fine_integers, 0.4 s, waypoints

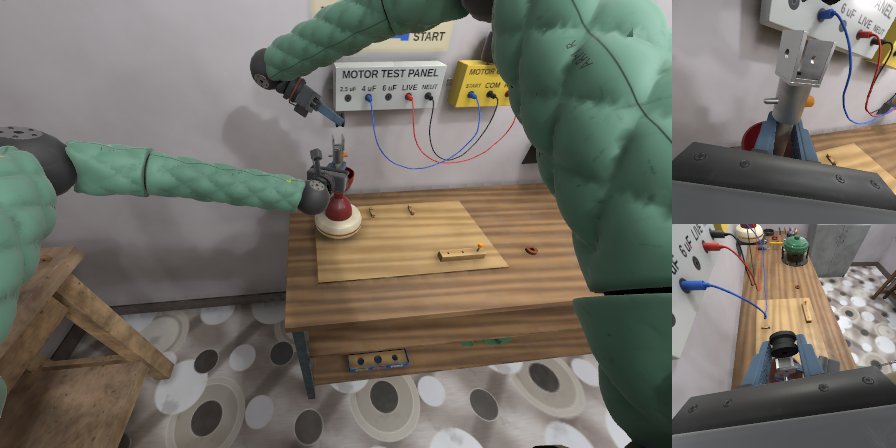R 863 -83 406, -11 -81 -57, -97 -2 22, 35. L 861 -87 266, 90 -42 -8, -42 -91 1, 21. Base. Head -6 41. Camera 150 -6 666, 74 -8 -67, -10 -99 0
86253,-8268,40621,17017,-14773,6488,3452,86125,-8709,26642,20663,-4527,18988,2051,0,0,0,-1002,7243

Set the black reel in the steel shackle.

86164,-7951,39749,17012,-14760,6486,13,86118,-8751,26584,20745,-4631,18987,1075,3,8,4,-1013,7243
